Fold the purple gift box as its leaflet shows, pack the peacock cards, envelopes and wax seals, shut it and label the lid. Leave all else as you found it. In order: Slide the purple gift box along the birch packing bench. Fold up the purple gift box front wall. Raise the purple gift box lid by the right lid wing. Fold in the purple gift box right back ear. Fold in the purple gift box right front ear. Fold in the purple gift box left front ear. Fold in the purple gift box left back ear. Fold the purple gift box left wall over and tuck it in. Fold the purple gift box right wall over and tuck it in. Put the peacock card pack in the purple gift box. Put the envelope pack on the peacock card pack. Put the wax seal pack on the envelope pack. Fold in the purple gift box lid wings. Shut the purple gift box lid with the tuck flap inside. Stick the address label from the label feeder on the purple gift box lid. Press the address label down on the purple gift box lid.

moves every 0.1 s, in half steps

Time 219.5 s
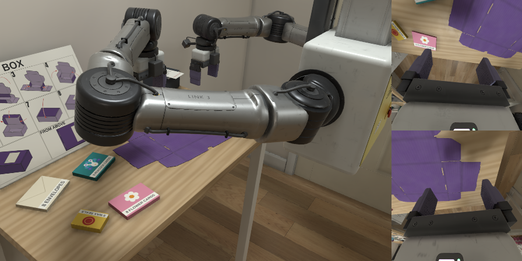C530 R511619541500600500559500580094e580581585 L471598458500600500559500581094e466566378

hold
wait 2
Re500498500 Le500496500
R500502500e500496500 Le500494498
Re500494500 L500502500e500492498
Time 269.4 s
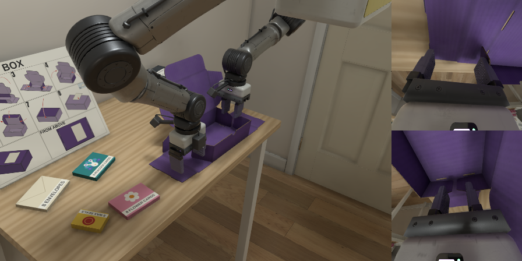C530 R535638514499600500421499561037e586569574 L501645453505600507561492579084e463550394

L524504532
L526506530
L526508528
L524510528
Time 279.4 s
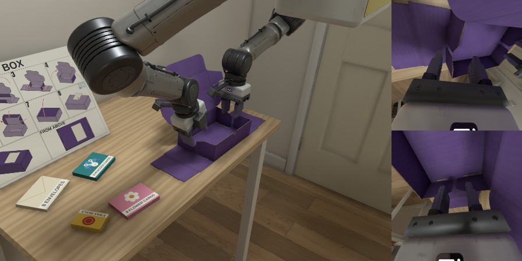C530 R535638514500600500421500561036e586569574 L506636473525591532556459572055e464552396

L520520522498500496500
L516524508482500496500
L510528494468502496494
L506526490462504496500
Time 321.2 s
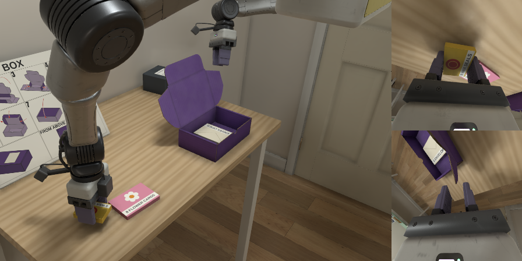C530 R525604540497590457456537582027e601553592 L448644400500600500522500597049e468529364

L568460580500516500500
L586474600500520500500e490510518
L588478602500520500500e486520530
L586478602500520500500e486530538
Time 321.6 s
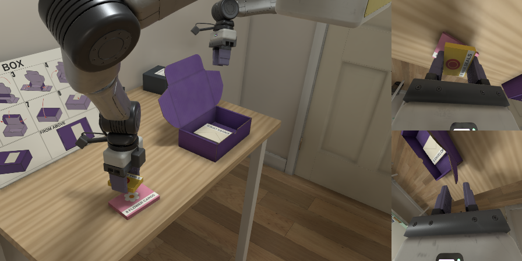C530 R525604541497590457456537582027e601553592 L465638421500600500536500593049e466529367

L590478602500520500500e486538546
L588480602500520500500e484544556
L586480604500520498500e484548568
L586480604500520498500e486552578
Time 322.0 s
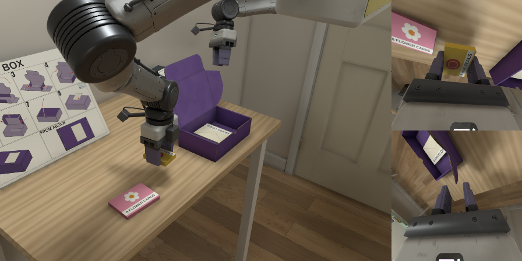C530 R525604541497590457456537582027e601553592 L484634443500600500549500587049e463538378

L586480602500518500500e490554588
L586484604500514500500e494558598
L584490608500510500500e502560608
L582498610e512562616
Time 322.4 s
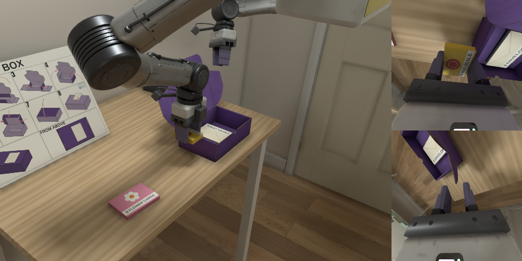C530 R525604541497590457456537582027e601553592 L502631466500600500557500582049e462551399

L578502610e522558618
L576502608e530552616
L572502604502500498500e536544610
L560502586
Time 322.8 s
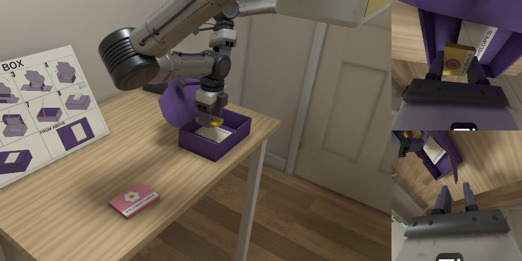C530 R525604541497590457456537582027e601553592 L517631489500600500557500582049e468562424

L544502562
L522500532
L508500510
hold
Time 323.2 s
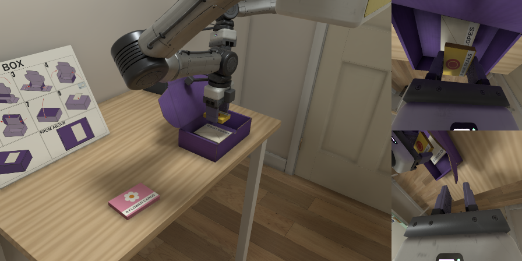C530 R525604541497590457456537582027e601553592 L522631495500600500557500582049e472565433

hold
L498524500
L498548500
L502552500
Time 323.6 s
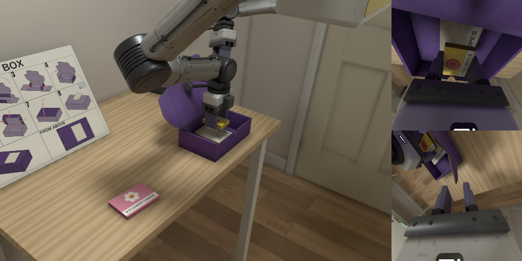C530 R525604541497590457456537582027e601553592 L521638495501600500557500582049e474567432

L502544500
L500536500e510508506
L500530500500500500515
L498518500
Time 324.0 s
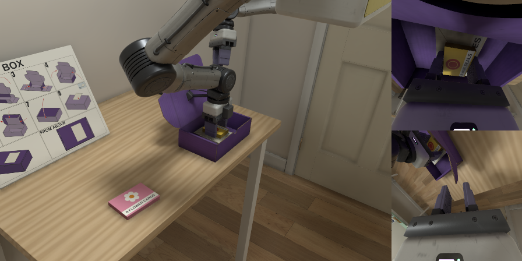C530 R525604541497590457456537582027e601553592 L521645495500600500557499582049e476569433

L500508498
hold
hold
hold
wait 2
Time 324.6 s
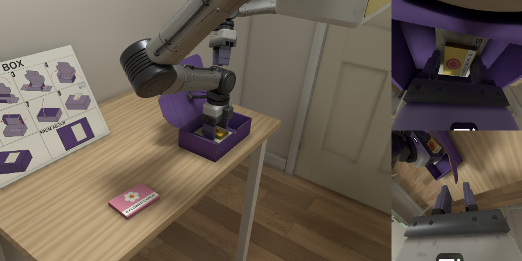C530 R525604541497590457456537582027e601553592 L522646495500600500557499582064e477570433

L500480500
L500460500
L498444500
L498434502498504500460
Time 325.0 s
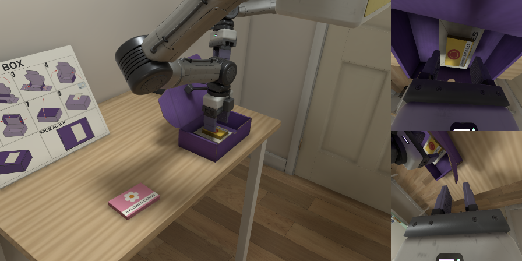C530 R525604541497590457456537582027e601553592 L521637495500600500558499582064e474568432

L488420516498526496460e462454520
L476408530500550490460e450434534
L466398538500562486500e446422538
L466396538498564486460
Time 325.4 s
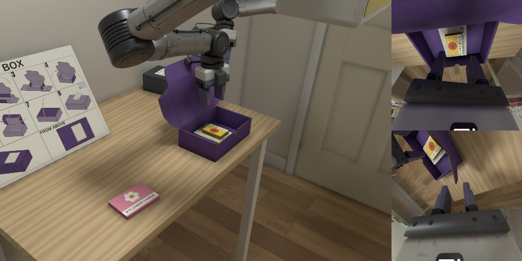C530 R525604541497590457456537582027e601553592 L516617501507600498583495556041e465555438

L468396538498564486460
R500502500 L468396538498566486463
R504516492500498502500 L466398538498566486500
R506530484500496504500 L464406540498566486500
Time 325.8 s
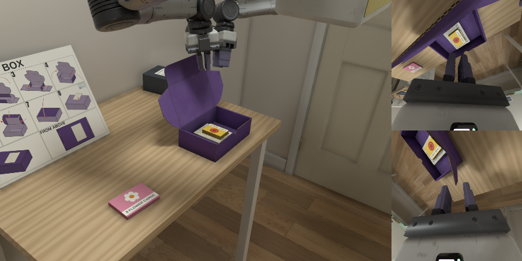C530 R525607540496590457454537581027e602553591 L509595509515598492598486512005e457539445

R504538480 L460428546500564484500
R500536482500498502472 L452452556502564482500
R500526488 L442480564504564480500
R500514494 L440502568504562478500
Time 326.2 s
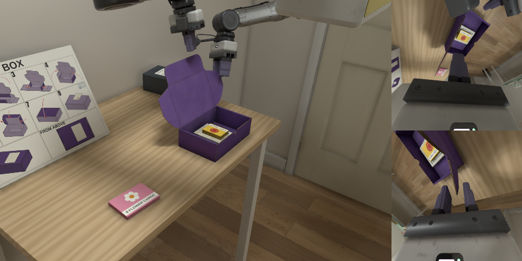C530 R525613536496590457453536580025e601557589 L498586521523596484590472466000e456530452

L454526554504552480500
L476546534504538486500
L500556508502522492500
L514554492502508498500e510522502
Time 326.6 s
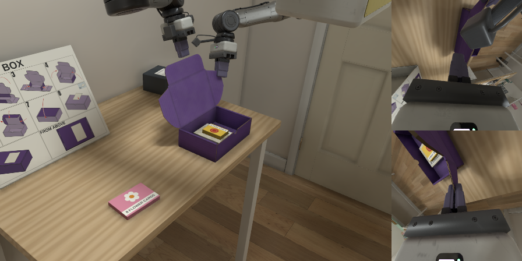C530 R525613536496590457453536581001e601557588 L494595527528594480576465446000e460534459

L512534490
hold
R500500500
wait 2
L500500500
hold
R498500500
hold
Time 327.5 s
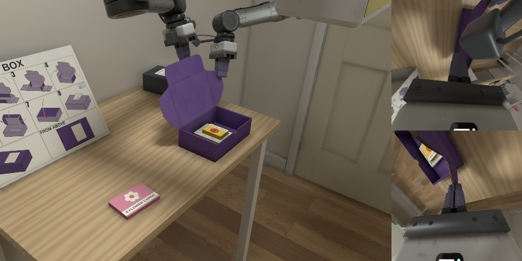C530 R525613536496590457453536581001e601557588 L495598526528594480577466446000e461535458

hold
hold
R500500500500500500506 L512494492
L524488482
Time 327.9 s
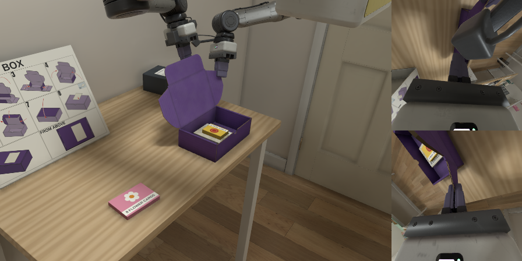C530 R525613536496590457453536580001e601557588 L497597525528594480577466446000e461535458

L532486476
L534490474
L538496474
L540506472
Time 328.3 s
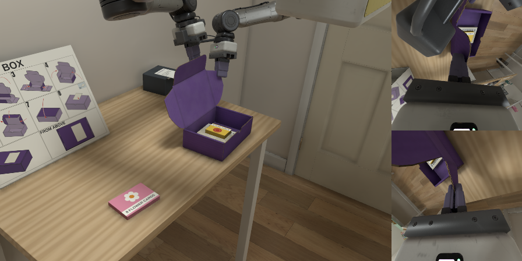C530 R525613536496590457452536580001e601557588 L504595520528594481577466446000e459536455

L540518472
L538528472
L530534476
L522538482
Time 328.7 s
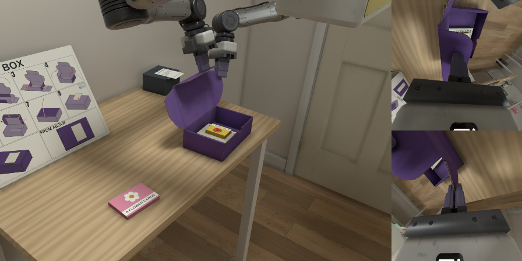C530 R525613536496590457452536580002e601557588 L511601515528594481577466446000e460540453

L514540490
L508540494
L504538498
L502534500
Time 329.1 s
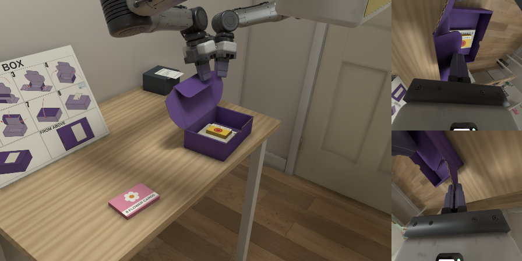C530 R525613536496590457452536580001e601557588 L512608514528594480577466446000e462544453

L500522500
L500504498
L506474490e490482498
L508442482
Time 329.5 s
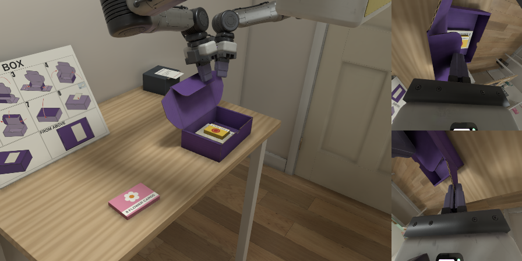C530 R525613536496590457453536580001e601557588 L513606512528594480577466446000e462544453

L494418478
R500500500 L476412472500500500528
L450440454
L428480434
